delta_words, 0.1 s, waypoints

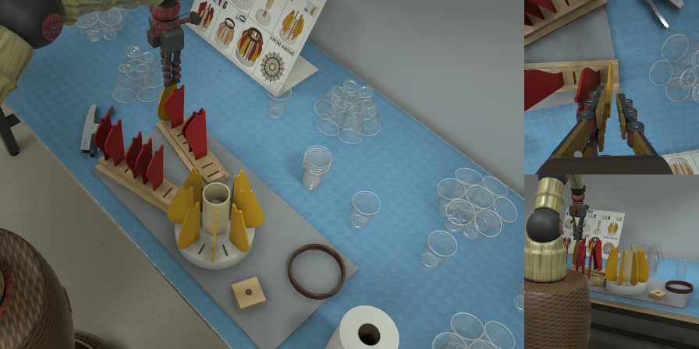R -154 1057 1065, 0 100 -1, -57 1 82, 14. Base. Camera 2096, 8 81 58, 100 -9 0

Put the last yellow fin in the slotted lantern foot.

R right 1 tipaway 0 close 14
